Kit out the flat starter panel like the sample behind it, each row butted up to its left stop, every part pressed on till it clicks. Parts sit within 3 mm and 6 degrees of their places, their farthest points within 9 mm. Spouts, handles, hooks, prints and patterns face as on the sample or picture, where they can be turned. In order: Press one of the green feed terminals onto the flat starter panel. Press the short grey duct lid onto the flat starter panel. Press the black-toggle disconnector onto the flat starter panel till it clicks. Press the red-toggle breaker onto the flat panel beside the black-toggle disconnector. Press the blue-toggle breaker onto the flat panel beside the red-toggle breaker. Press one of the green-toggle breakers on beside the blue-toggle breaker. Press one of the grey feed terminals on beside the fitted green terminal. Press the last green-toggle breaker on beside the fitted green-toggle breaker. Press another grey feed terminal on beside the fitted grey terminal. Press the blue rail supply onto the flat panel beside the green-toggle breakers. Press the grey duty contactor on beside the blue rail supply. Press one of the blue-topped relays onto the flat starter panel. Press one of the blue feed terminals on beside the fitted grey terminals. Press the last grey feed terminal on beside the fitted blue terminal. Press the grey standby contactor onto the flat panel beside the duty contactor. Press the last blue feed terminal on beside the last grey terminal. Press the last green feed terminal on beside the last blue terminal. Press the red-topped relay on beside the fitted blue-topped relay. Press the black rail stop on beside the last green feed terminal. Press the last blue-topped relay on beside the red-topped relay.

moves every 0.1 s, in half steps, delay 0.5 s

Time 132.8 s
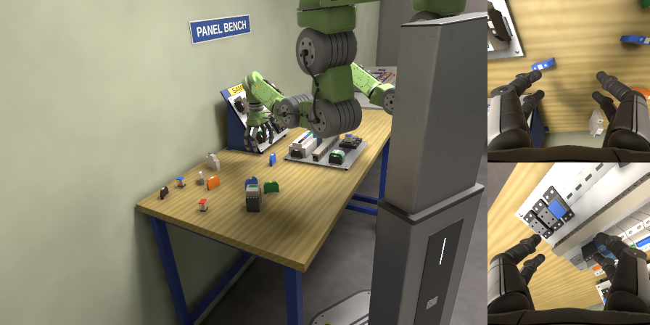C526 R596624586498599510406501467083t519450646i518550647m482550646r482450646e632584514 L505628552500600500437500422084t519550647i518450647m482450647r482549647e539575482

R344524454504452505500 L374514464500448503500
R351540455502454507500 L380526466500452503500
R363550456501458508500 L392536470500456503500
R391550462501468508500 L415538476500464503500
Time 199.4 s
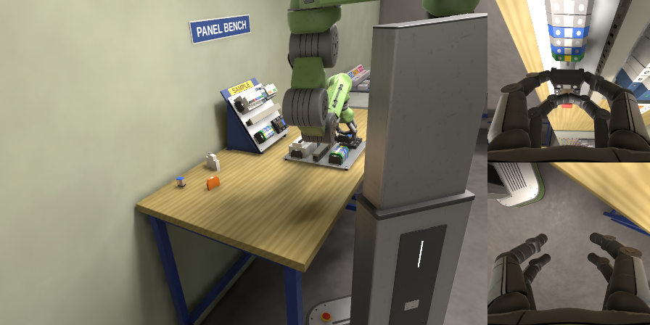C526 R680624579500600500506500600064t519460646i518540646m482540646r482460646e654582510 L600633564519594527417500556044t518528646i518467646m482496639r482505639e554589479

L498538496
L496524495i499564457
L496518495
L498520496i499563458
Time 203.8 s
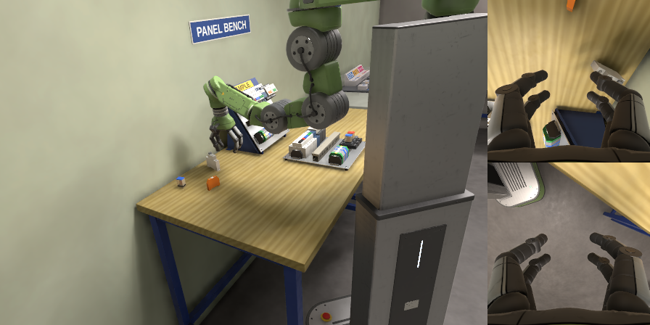C526 R679624579500600500506500600064t519460646i518540646m482540646r482460646e654582510 L472627550505600508411501546065t518540646i518460646m482460646r482540646e523580493

L429538474496498505500
L459526484
L483512492
L497502498
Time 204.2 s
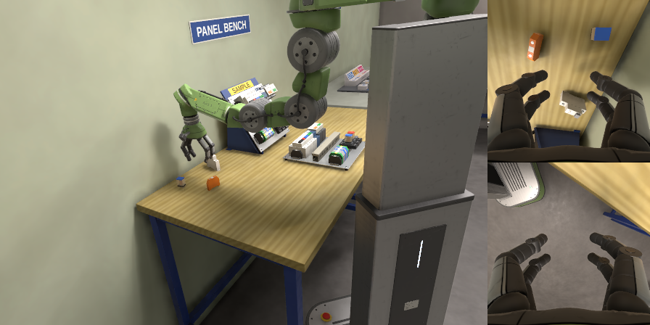C526 R679624579500600500506500600064t519460646i518540646m482540646r482460646e654582510 L443631539503600503410501543065t518540646i518460646m482460646r482540646e506578496

hold
L503498500500500503500
hold
hold
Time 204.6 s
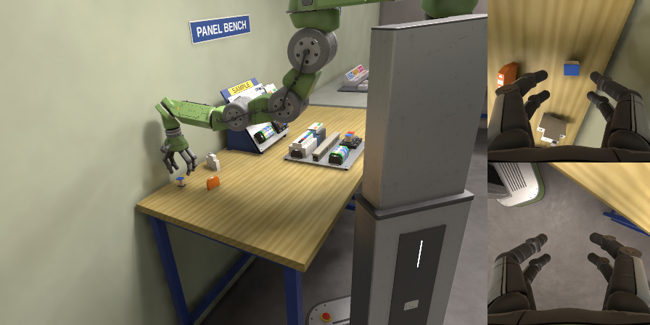C526 R679624579500600500506500600064t519460646i518540646m482540646r482460646e654582510 L427639533502600500409502541065t518540646i518460646m482460646r482540646e494576497

hold
hold
hold
L506498499
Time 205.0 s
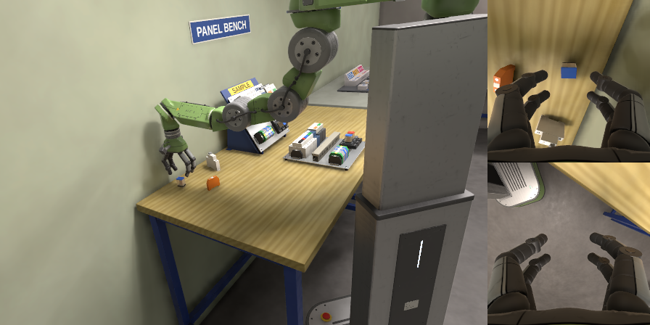C526 R679624579500600500506500600064t519460646i518540646m482540646r482460646e654582510 L426639533500600500409500541065t518540646i518460646m482460646r482540646e494577497

hold
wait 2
L503522502t500497500i500503500m500503500r500497500
L506544505t500492500i500508500m500508500r500492500
L508544503t500488500i500512500m500512500r500488500
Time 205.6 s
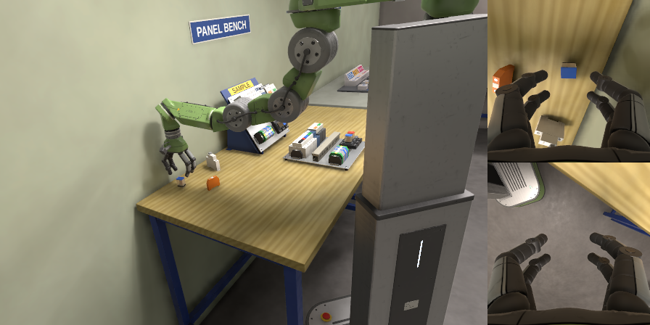C526 R679624579500600500506500600064t519460646i518540646m482540646r482460646e654582510 L426640533500600500409500541065t518540646i518460646m482460646r482540646e495577497

L503524500t500488500i500512500m500512500r500488500
L501508498t500488500i500512500m500512500r500489500
Lt500488500i500512500m500512500r500489500
L501498498t500488500i500512500m500512500r500489500
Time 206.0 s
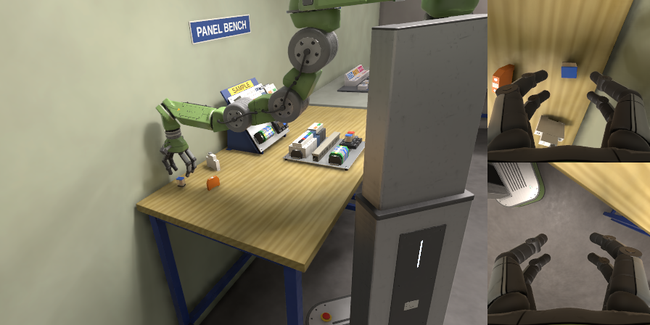C526 R679624579500600500506500600064t519460646i518540646m482540646r482460646e654582510 L426641534500600500409500541063t518540646i518460646m482461646r482540646e495577497

Lt500495500i500511500m500510500r500489500
Lt500492496i500513495m500510496r500490496
Lt500475487i500536480m500530482r500470483
Lt500461474i500551460m500543464r500457465
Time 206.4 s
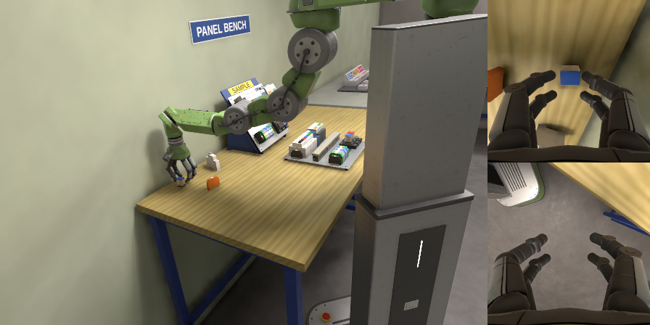C526 R679624579500600500506500600064t519460646i518540646m482540646r482460646e654582510 L427648534500600500409500541035t518525647i518474647m482474646r482526646e495579498

L501494498t500458471i500553456m500539466r500462467
L503484500t500457470i500555454m500539467r500461467
L506466499t500458471
L518434503500502500500
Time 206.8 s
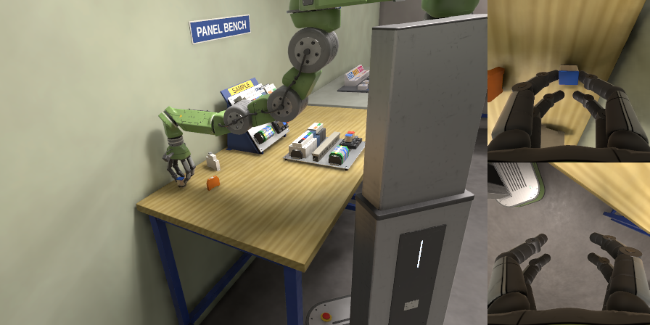C526 R679624579500600500506500600064t519460646i518540646m482540646r482460646e654582510 L427648534500600500409500541024t518519647i518480648m482487646r482513646e495579498

L536408509
L562398517
L589406525498502499500
L613434533
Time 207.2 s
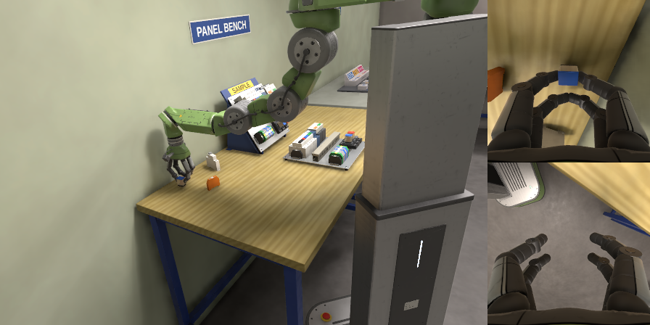C526 R679624579500600500506500600064t519460646i518540646m482540646r482460646e654582510 L427647534500600500409500541020t518517646i518481646m482496640r482505640e495579498

L628466540498504499500
L636488543500504497500
L637496541500504497500
L637500541500504497500
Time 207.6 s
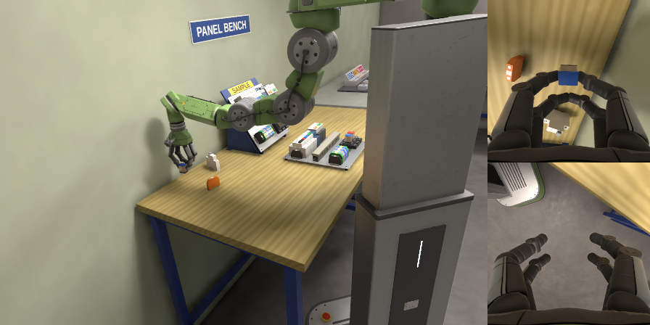C526 R679624579500600500506500600064t519460646i518540646m482540646r482460646e654582510 L433631536499600500409499542020t518517646i518481646m482496640r482505640e500577497

L637502541500504497500
L638500543
L638500543500504497500
L638500543500504497500
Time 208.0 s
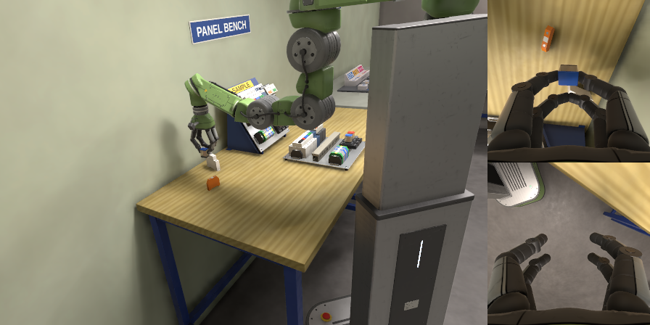C526 R679624579500600500507500600064t519460646i518540646m482540646r482460646e654582510 L457622544498600500410499544020t518517646i518481646m482496640r482505640e516577496

L637502541500504497500
L637502541
L637502541500504497500
L637500541
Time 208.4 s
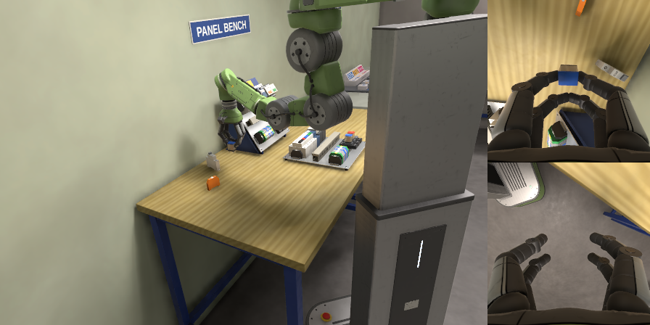C526 R679624579500600500506500600064t519460646i518540646m482540646r482460646e654582510 L485622552499600500411499546020t518517646i518481646m482496640r482505640e531578492

L637500541500504497500
L637500541501504498500
L637500541501504498500
L638500543
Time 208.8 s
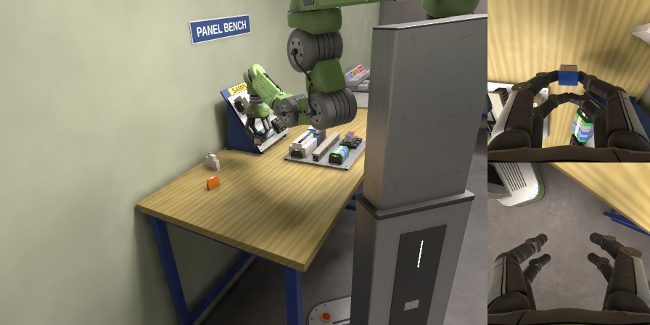C526 R680624579500600500506500600064t519460646i518540646m482540646r482460646e654582510 L513622561499600500412499548020t518517646i518481646m482496640r482505640e540577491

L637500541500504497500
L637500541
L637500541502504497500
L638500543502504497500
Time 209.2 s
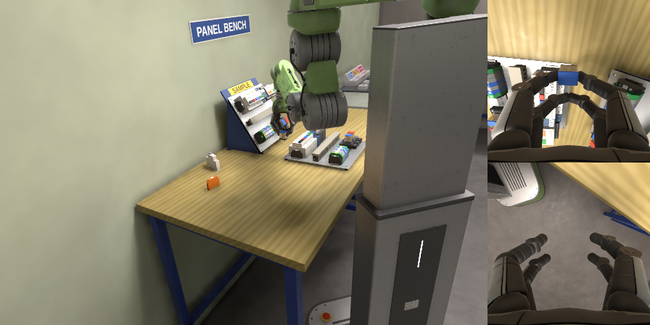C526 R680624579500600500506500600064t519460646i518540646m482540646r482460646e654582510 L540622570499600499414499551020t518517646i518481646m482496640r482505640e547574494

L637500541
L635498540501504498500
L634500539
L623506536501504498500
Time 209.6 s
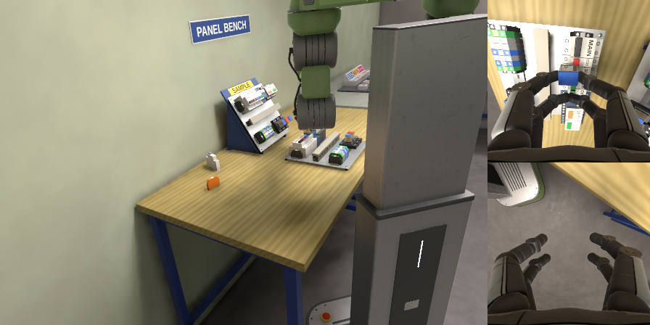C526 R680624579500600500506500600064t519460646i518540646m482540646r482460646e654582510 L568622578499600499415500553020t518517646i518481646m482496640r482505640e555571504

L607518531
L577542524
L550560513
L526554505
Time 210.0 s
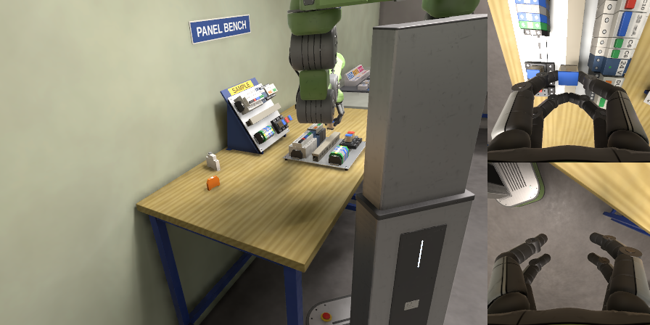C526 R680624580500600500506500600064t519460646i518540646m482540646r482460646e654582510 L596623587499600499416500555020t518517646i518481646m482496640r482505640e567567516

L510534500
L501514498
hold
hold
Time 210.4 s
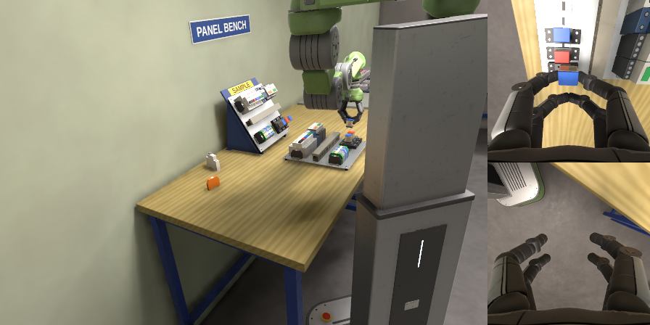C526 R680624580500600500506500600064t519460646i518540646m482540646r482460646e654582509 L618627594499600499417500556020t518517646i518481646m482496640r482505640e580561527

hold
hold
hold
hold
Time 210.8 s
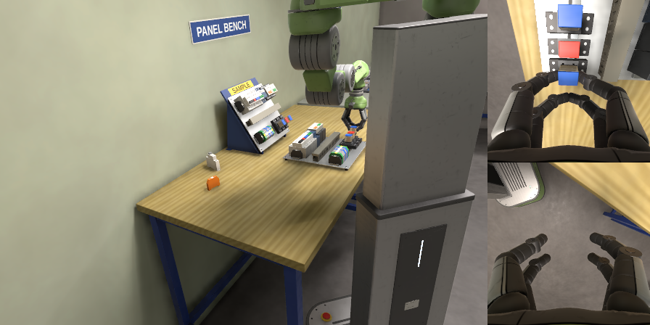C526 R680624580500600500506500600064t519460646i518540646m482540646r482460646e654582509 L621635595500600499417500556020t518517646i518481646m482496640r482505640e583563528

L495498496
L494498495
hold
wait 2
L500502497
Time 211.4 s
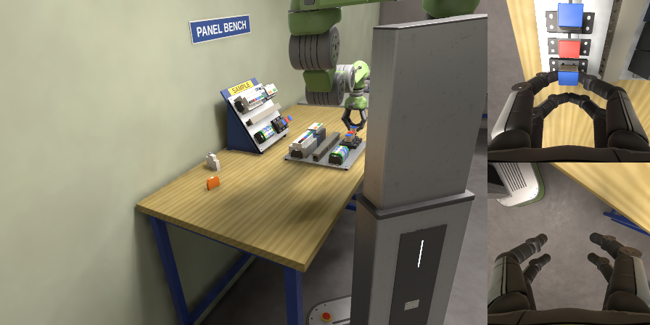C526 R680624580500600500506500600064t519460646i518540646m482540646r482460646e654582510 L621635595500600499417500556020t518517646i518481646m482496640r482505640e583563528

L498506496503502500500e500510500
Re500498503 L498510496e498520499
Re500496503 L498514496e500520500
Re500496503 L500516497e502512504
Re500496503 L498524496t500459472i500555453e502510504
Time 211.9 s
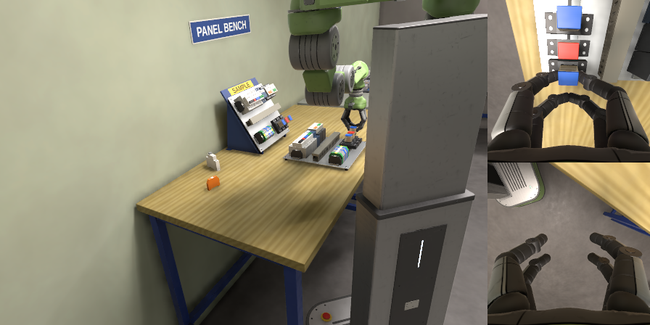C526 R680624579500600500506500600064t519460646i518540646m482540646r482460646e654582510 L621635595500600500417500556020t518517646i518481646m482496640r482505640e582564528

L498532496
L498540496t500458471i500555455
hold
Lt500458473i500555458
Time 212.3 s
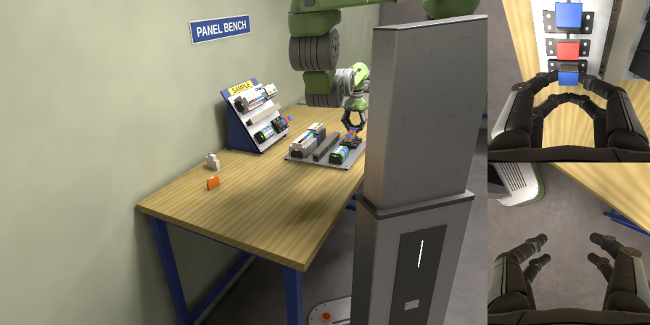C526 R680624579500600500506500600064t519460646i518540646m482540646r482460646e654582509 L621637595500600501418500557020t518517645i518481646m482496640r482505640e582567527

hold
hold
L496530495498498499500
L496520495
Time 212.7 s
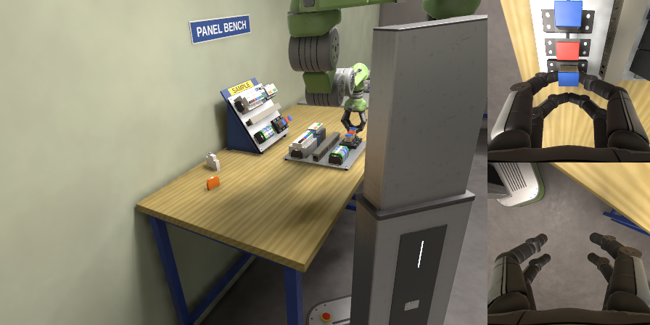C526 R679624579500600500506500600064t519460646i518540646m482540646r482460646e654581510 L621637595500600501418499557020t519517644i518481644m482496640r482505640e583566528

L498504496
L498486496
L498478496
L498474496
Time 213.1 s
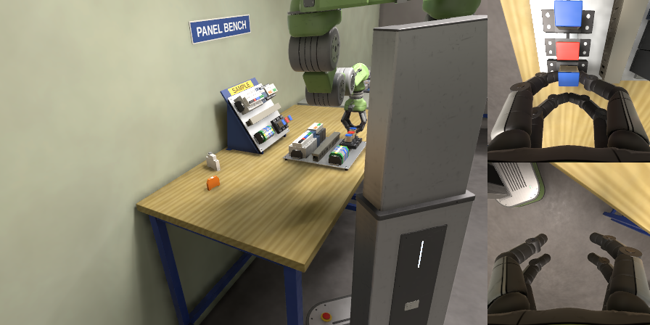C526 R679624579500600500506500600064t519460646i518540646m482540646r482460646e654581510 L621637595500600501418499557020t519517644i518481644m482496640r482505640e583566529

L498484493
hold
L498496496
hold
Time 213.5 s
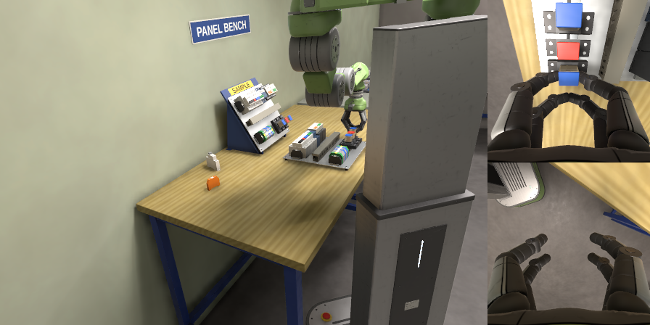C526 R680624580500600500507500600064t519460646i518540646m482540646r482460646e654581510 L621636595499600499418500557020t519518645i518481645m482496640r482505640e583566528

hold
hold
hold
hold
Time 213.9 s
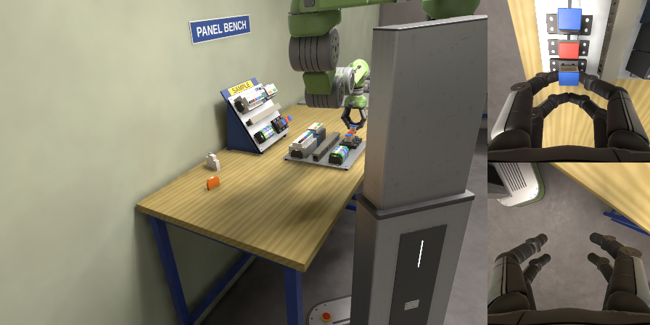C526 R680624579500600500507500600064t519460646i518540646m482540646r482460646e654581509 L621634594500600500417500556020t519518645i518481645m482496640r482505640e582565527

hold
L501500498500502500500
L503504500500504500500
L503512500
L500518497
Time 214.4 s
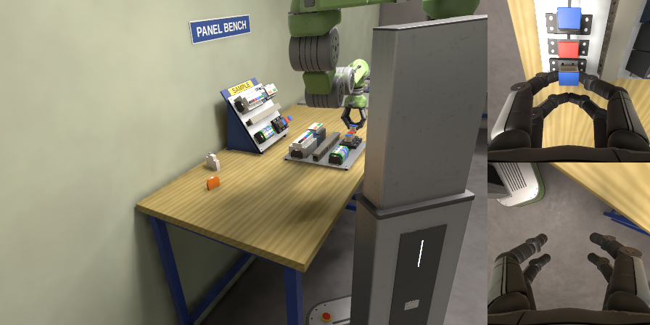C526 R680624580500600500506500600064t519460646i518540646m482540646r482460646e654581509 L621633595500600500417500556020t519518645i518481645m482496640r482505640e582565527

L498518496
L497516498
L497514498
L498516496
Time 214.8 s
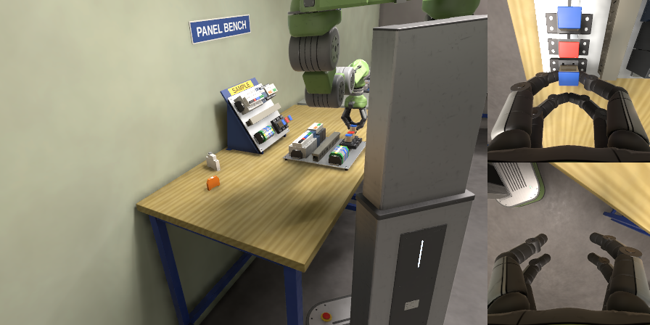C526 R680624579500600500506500600064t519460646i518540646m482540646r482460646e654581509 L621634595500600500418500557020t519518645i518481645m482496640r482505640e582565528

L498516496
hold
hold
L496520495e500496500
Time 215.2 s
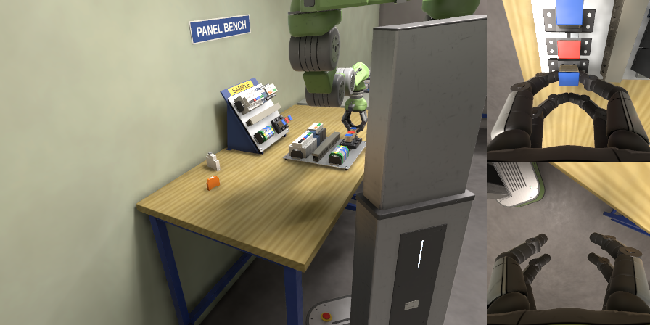C526 R680624579500600500506500600064t519460646i518540646m482540646r482460646e654581509 L621637595500600500418500558020t519518645i518481645m482496640r482505640e583566528

L496524495
L496528495
L495530494
hold
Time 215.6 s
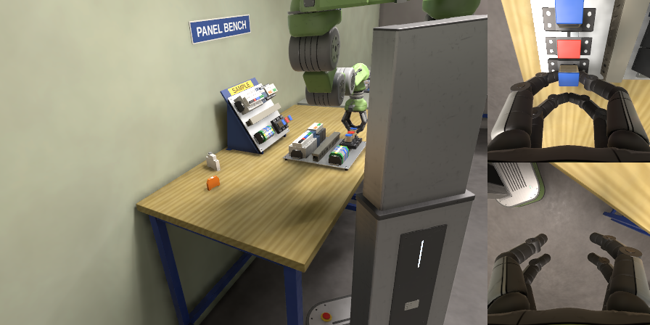C526 R680624579500600500506500600064t519460646i518540646m482540646r482460646e654581509 L622638595500600500418500558020t519518645i518481645m482496640r482505640e583566529

hold
hold
hold
L496512495t500476489i500533484m500522486r500477486
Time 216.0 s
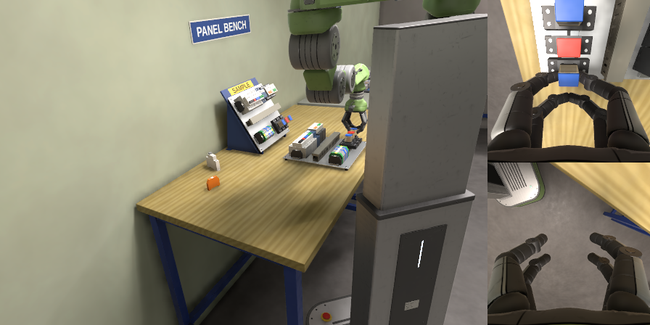C526 R680624579500600500506500600064t519460646i518540646m482540646r482460646e654581509 L622638596500600500418500558020t519518645i518481645m482496640r482505640e584564529

L496500495t500501500i500501500m500501500r500499500
L498498496i500500501m500499500r500501500
Lt500501500i500499500
Lt500501499m500499499r500501499
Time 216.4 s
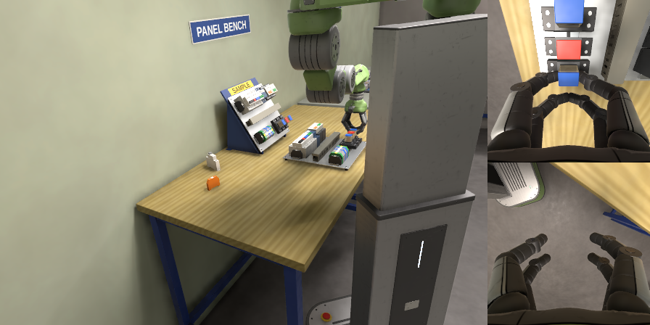C526 R680624579500600500506500600064t519460646i518540646m482540646r482460646e654581510 L622639595500600500418500558020t519517644i518481645m482496640r482505640e584564530

L496498495t500502500i500499500m500499500r500501500
L496490492500502500500t500510501i500491500m500485503r500515503
L497474488500504500500t499517502i500483501m500476505r500523505
L493446472500510500500t499520501i500480500m500471504r500528504
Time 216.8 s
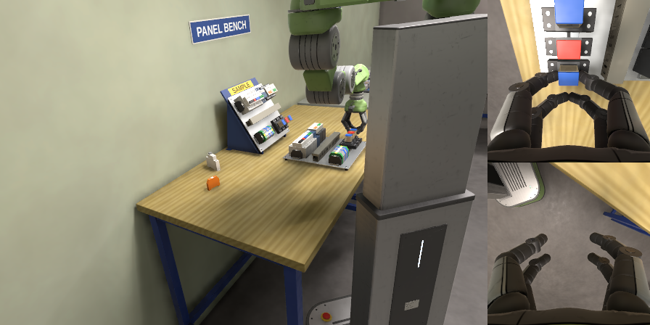C526 R680624580500600500507500600064t519460646i518540646m482540646r482460646e654581509 L622639595500600500418500558025t519520645i518479646m482494641r482507642e583564529

L488424453500516500500t499517501i500483501m500474503r500525503e483502457
L483412429500522500500t500509500i500491500m500483501
L479416411500528500500t500503500r500509500
L477442402499532502500i500499500
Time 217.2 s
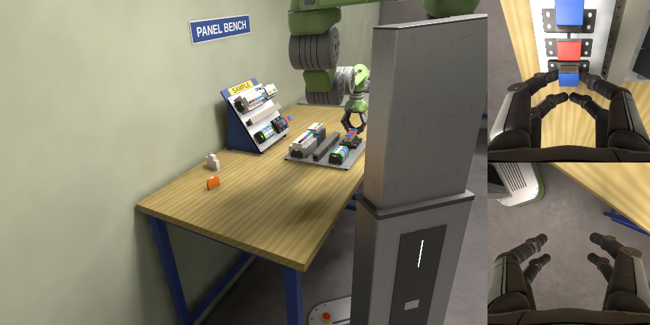C526 R680624579500600500507500600064t519460646i518540646m482540646r482460646e654581509 L621638595500600500419500558031t519524645i518476646m482490642r482511642e583565528

L478470403499534502500
L483490419496528502500m500499500
L486498439496522502500
L491500463497514500500
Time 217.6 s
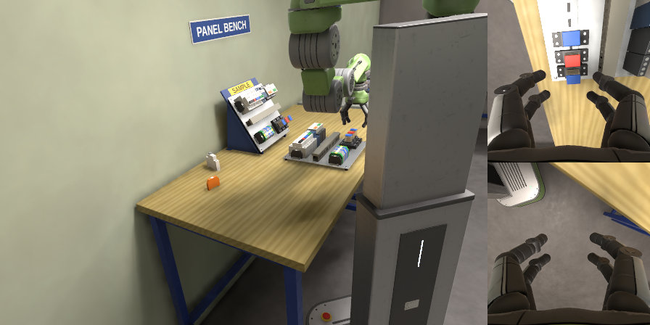C526 R680624580500600500506500600064t519460646i518540646m482540646r482460646e654580509 L620625587500600501425500566074t518545647i518456647m482458647r482542647e579565519

L495502481
hold
L498500496
hold
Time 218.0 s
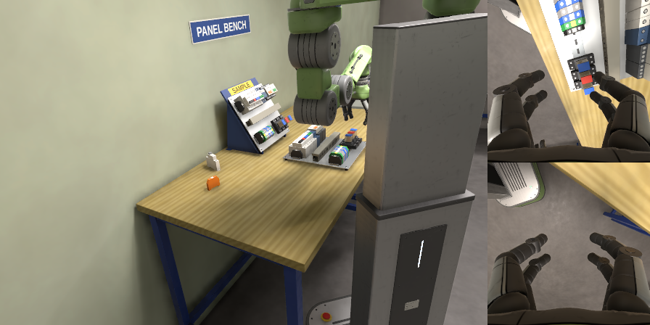C526 R680624579500600500507500600064t519460646i518540646m482540646r482460646e654580509 L615616568500600501441499581075t518546647i518455647m482455647r482545646e572568504

hold
hold
hold
hold
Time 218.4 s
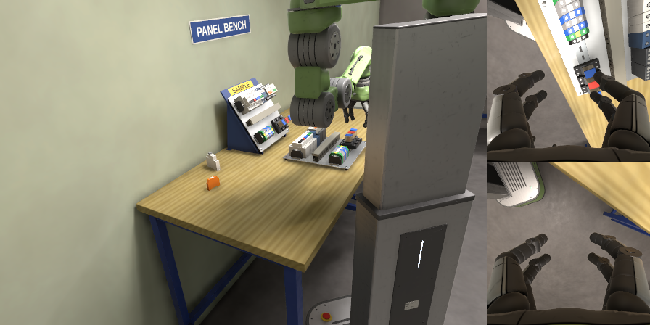C526 R680624580500600500506500600064t519460646i518540646m482540646r482460646e654580509 L614617563500600500446500584075t518546647i518455647m482455647r482545646e571568501

hold
hold
hold
hold
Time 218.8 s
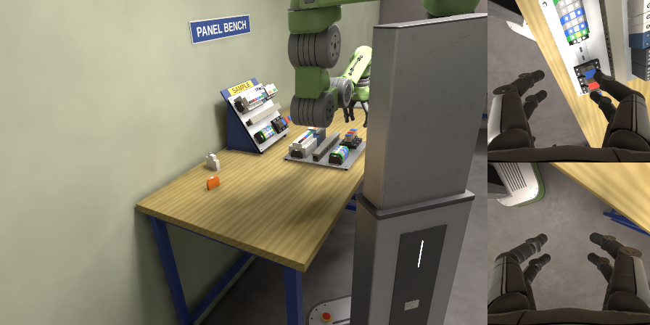C526 R680624579500600500506500600064t519460646i518540646m482540646r482460646e654580509 L614617563500600500446500584075t518546647i518455647m482455647r482545646e571568501

hold
hold
hold
hold
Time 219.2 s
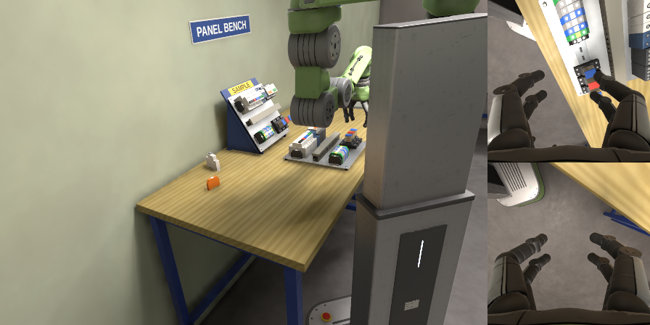C526 R680624579500600500506500600064t519460646i518540646m482540646r482460646e654580509 L614617563500600500446500584075t518546647i518455647m482455647r482545646e571568501

done
